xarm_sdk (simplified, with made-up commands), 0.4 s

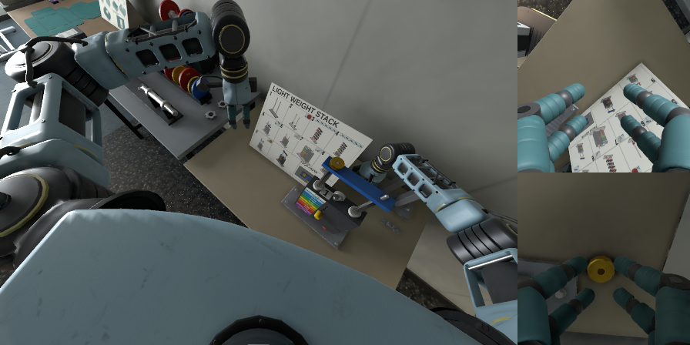R 533 -277 40, 0 0 -100, 24 97 0, 25, tips 19 -24 131, 19 17 130, -19 18 130, -19 -17 130. L 443 201 328, 0 1 -100, 91 41 0, 37, tips 19 27 131, 19 -26 131, -19 -27 131, -19 26 131. Base. Camera 113 22 714, 42 15 -90, 34 -94 0
right.set_servo_cartesian([533.3, -277.4, 40.0, 179.8, 0.1, 165.9])
right.set_gripper_position(189)
right.move_thumb(18.8, -23.6, 130.7)
right.move_index(18.6, 17.4, 130.2)
right.move_middle(-18.6, 17.7, 130.1)
right.move_ring(-18.6, -17.4, 129.8)
left.set_servo_cartesian([442.8, 200.8, 328.0, 179.9, -0.3, 114.1])
left.set_gripper_position(278)
left.move_thumb(18.9, 26.5, 131.1)
left.move_index(18.6, -26.2, 131.1)
left.move_middle(-18.6, -26.6, 130.9)
left.move_ring(-18.6, 26.1, 131.0)
base.move(0.0, 0.0, 0.0)

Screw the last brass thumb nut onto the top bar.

right.set_servo_cartesian([531.0, -280.2, 40.1, 179.8, 0.1, 167.8])
right.set_gripper_position(208)
right.move_thumb(18.8, -21.9, 130.6)
right.move_index(18.6, 21.7, 131.1)
right.move_middle(-18.6, 21.9, 130.9)
right.move_ring(-18.6, -22.1, 130.7)
left.set_servo_cartesian([442.8, 200.7, 328.1, 179.9, -0.3, 114.1])
left.move_thumb(19.0, 26.5, 131.1)
left.move_index(18.6, -26.2, 131.2)
left.move_middle(-18.6, -26.3, 130.8)
left.move_ring(-18.6, 25.7, 130.9)
base.move(0.1, -0.1, 0.0)
